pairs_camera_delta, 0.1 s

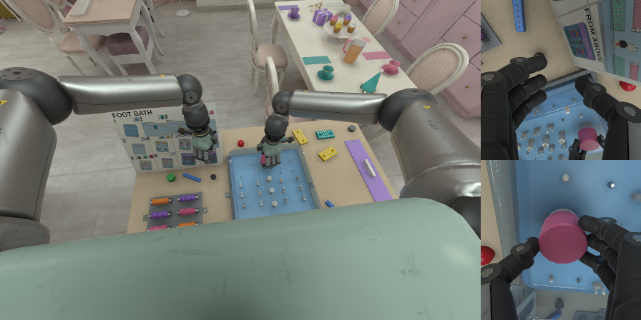R 118 -8 790, -1 47 88, 33 83 -44, 50, tips 0 -32 145, 23 28 146, 0 36 147, -23 28 146. L -134 -30 727, 0 47 88, 35 -83 44, 32, tips 0 26 145, 23 -24 147, 0 -24 146, -23 -24 147. Base. Camera 782, 0 -47 -88

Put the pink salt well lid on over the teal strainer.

R: position x=+1 y=+0 z=+1 rotation rx=-0.3 ry=+13.2 rz=+25.0 grip=-15 thumb thumb_x=+0 thumb_y=+15 thumb_z=-3 index index_x=+0 index_y=-5 index_z=-1 middle middle_x=+0 middle_y=-15 middle_z=-3 ring ring_x=+0 ring_y=-5 ring_z=-1 | L: position x=+0 y=+0 z=+0 thumb thumb_x=+0 thumb_y=+0 thumb_z=+0 index index_x=+0 index_y=+1 index_z=+0 middle middle_x=+0 middle_y=+0 middle_z=+0 ring ring_x=+0 ring_y=+1 ring_z=+0 | base forward=+0 left=+0 turn_left=+0.0
